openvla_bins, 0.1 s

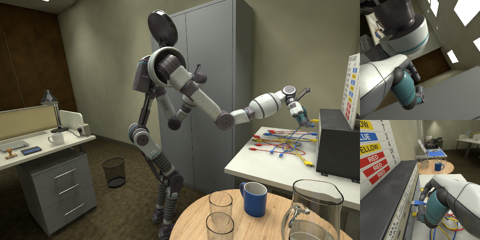R 729 40 997, 47 86 -21, -71 22 -67, 0, tips 22 44 133, 28 73 136, 9 56 78. L -6 -419 1565, -25 -39 89, 97 -13 21, 7, tips 24 -39 133, 26 -78 136, 9 -54 93. Base. Camera 1251, -7 -97 -24

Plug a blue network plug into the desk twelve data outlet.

128 128 128 128 128 128 0 128 124 130 127 131 130 128 129 127 128 128 128 128 128 128 14 128 128 128 128 128 128 128 128 128 128 128 128
